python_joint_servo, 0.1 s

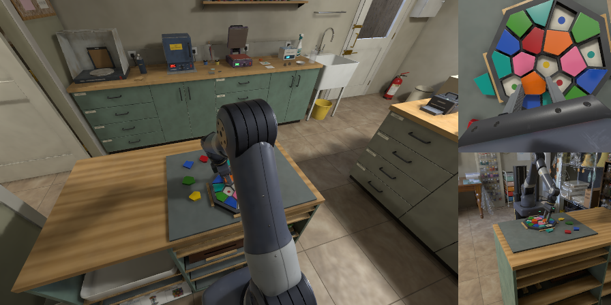R joints -5 41 85 -19 57 106, 528 -20 910, -1 -28 -96, -100 0 1, 46. Torso joints 499. Base. Camera 22 129 1532, 72 -22 -66, -29 -96 0
arm.servo_j([-0.086, 0.718, 1.485, -0.332, 0.995, 1.846])
arm.gripper.move(0.046)
torso.move(0.499)
base.move(0.000, 0.000, 0.000)

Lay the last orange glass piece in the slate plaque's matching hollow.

arm.servo_j([-0.087, 0.727, 1.480, -0.332, 0.996, 1.856])
arm.gripper.move(0.043)
